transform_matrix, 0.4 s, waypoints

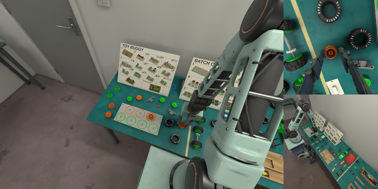R 350 18 41, -1 0 -100, -1 100 0, 46. Base. Camera -13 160 767, 53 20 -82, 35 -94 0
matrix: -1.000 -0.007 -0.006 0.350 -0.007 1.000 -0.005 0.018 0.006 -0.005 -1.000 0.041; gripper: 0.046
base: 0.000 0.000 0.000

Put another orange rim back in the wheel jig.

matrix: -1.000 -0.006 -0.005 0.349 -0.006 1.000 -0.004 0.018 0.005 -0.004 -1.000 0.028
